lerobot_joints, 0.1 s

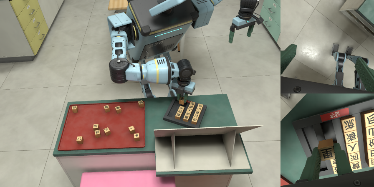R joints 124 27 -93 99 -89 88 -57, 511 -93 86, -1 -1 -100, 78 63 -1, 25. L joints 16 129 34 117 128 -83 42, 413 312 281, 0 0 -100, 0 -100 0, 110. Torso joints 311. Base. Camera 1286 -592 1056, -67 23 -71, 40 91 -8
{"right_j1.pos": 124.5, "right_j2.pos": 26.6, "right_j3.pos": -93.3, "right_j4.pos": 99.1, "right_j5.pos": -89.3, "right_j6.pos": 87.9, "right_j7.pos": -56.5, "right_grip.pos": 23, "left_j1.pos": 16.2, "left_j2.pos": 129.2, "left_j3.pos": 33.6, "left_j4.pos": 117.1, "left_j5.pos": 128.1, "left_j6.pos": -82.7, "left_j7.pos": 42.1, "left_grip.pos": 100, "t1.pos": 311.2, "forward.pos": 0.0, "left.pos": 0.0, "turn_left.pos": 0.0}

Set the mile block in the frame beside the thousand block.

{"right_j1.pos": 122.9, "right_j2.pos": 25.0, "right_j3.pos": -93.9, "right_j4.pos": 97.5, "right_j5.pos": -90.8, "right_j6.pos": 86.7, "right_j7.pos": -58.1, "right_grip.pos": 0, "left_j1.pos": 16.2, "left_j2.pos": 129.2, "left_j3.pos": 33.6, "left_j4.pos": 117.1, "left_j5.pos": 128.1, "left_j6.pos": -82.6, "left_j7.pos": 42.1, "left_grip.pos": 100, "t1.pos": 311.2, "forward.pos": 0.0, "left.pos": -0.2, "turn_left.pos": 0.0}
